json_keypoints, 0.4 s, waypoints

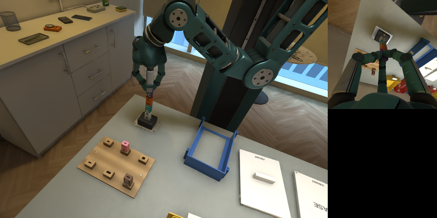R 54 -353 168, 3 5 -100, 43 90 6, 3, tips 0 -9 150, 10 6 151, -8 5 151. Base. Camera 503 -362 505, -72 11 -68, 3 99 13
{"arm": {"points": [50.9, -359.1, 288.0, 49.1, -363.8, 167.5, 59.2, -342.8, 168.8], "thumb": [0.0, -8.5, 149.9], "index": [10.3, 5.9, 151.2], "middle": [-8.2, 4.8, 151.4]}, "base": [0.0, 0.0, 0.000]}

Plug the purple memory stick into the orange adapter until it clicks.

{"arm": {"points": [51.1, -358.9, 288.6, 50.1, -362.2, 168.2, 58.8, -344.2, 169.3], "thumb": [0.0, -5.6, 148.0], "index": [4.8, 3.0, 148.8], "middle": [-3.3, 1.3, 148.6]}}
